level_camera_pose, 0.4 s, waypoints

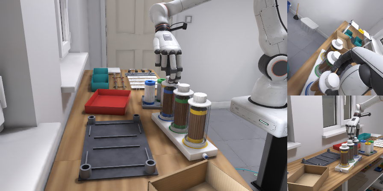R 125 261 988, 2 100 0, 18 0 -98, 57, tips 22 27 176, 33 105 178, 9 106 178, -14 57 89, -30 55 80. Base. Camera 484, 1 33 94, 100 -3 0
R531565497502600500518500402057t500500500i500500500m500500500r500500500l500500500 B500500500

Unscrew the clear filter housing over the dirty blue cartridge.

R532565497501600500444500417057t499500501i501499499r500500504l500501504
